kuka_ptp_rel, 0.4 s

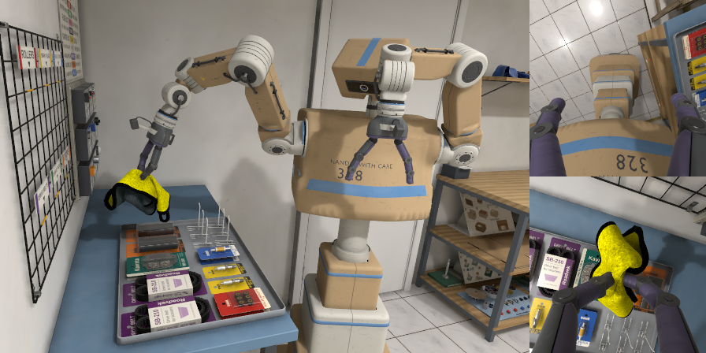R joints 138 12 73 121 61 17 -94, 148 -655 271, 12 -37 -92, -84 -53 10, 4, tips 0 -10 145, 0 11 146. L joints 154 -18 -107 76 -63 66 -79, 281 -43 339, 0 0 -100, 0 -100 0, 126, tips 0 75 146, 0 -74 147. Torso joints 486. Base. Camera 1119 -346 566, -96 3 -28, 1 100 7

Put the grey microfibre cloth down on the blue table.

R: PTP_REL {A1 0.10, A2 -0.83, A3 -0.57, A4 0.99, A5 0.10, A6 0.17, A7 -0.52}
R: GRIP(0.0)
L: PTP_REL {A1 -0.17, A2 1.19, A3 0.70, A4 1.37, A5 -0.26, A6 -0.82, A7 0.29}
SET_base({forward -2.3, left 23.9, turn_left -2.39})
